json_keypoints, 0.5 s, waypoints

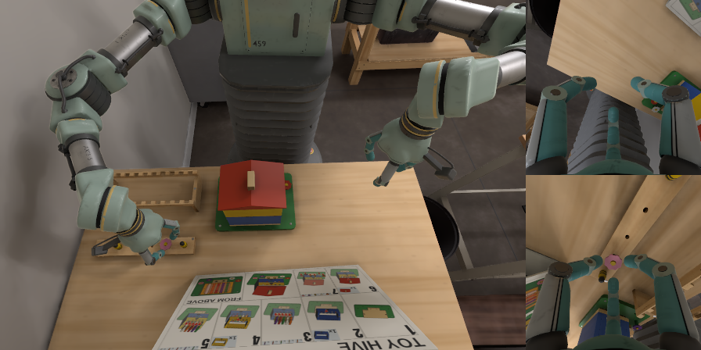R 606 -262 58, 2 5 -100, -100 -9 -3, 37, tips 0 -26 147, 23 13 147, -23 13 147. L 437 261 189, 0 1 -100, 92 -40 0, 57, tips 0 37 147, 31 -18 146, -32 -18 147. Base. Camera 734 23 705, -46 -6 -89, -7 100 -3
{"right": {"points": [603.3, -267.8, 178.2, 634.6, -259.5, 59.2, 577.8, -264.9, 57.6], "thumb": [0.0, -26.4, 146.7], "index": [22.8, 13.3, 146.8], "middle": [-23.2, 13.4, 146.5]}, "left": {"points": [436.7, 260.3, 309.0, 472.0, 245.4, 188.8, 401.1, 276.5, 189.1], "thumb": [0.0, 37.2, 146.8], "index": [31.3, -17.9, 146.4], "middle": [-32.1, -18.4, 146.7]}, "base": [0.0, 0.0, 0.000]}

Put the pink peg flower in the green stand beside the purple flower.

{"right": {"points": [603.9, -268.2, 159.7, 635.3, -259.9, 40.7, 578.5, -264.8, 39.1], "thumb": [0.0, -26.9, 146.7], "index": [23.4, 13.2, 146.8], "middle": [-23.4, 13.4, 146.5]}, "left": {"points": [436.5, 260.3, 309.1, 471.7, 245.4, 189.0, 401.0, 276.3, 189.2], "thumb": [0.0, 37.0, 146.8], "index": [31.9, -17.8, 146.4], "middle": [-32.0, -18.2, 146.7]}}
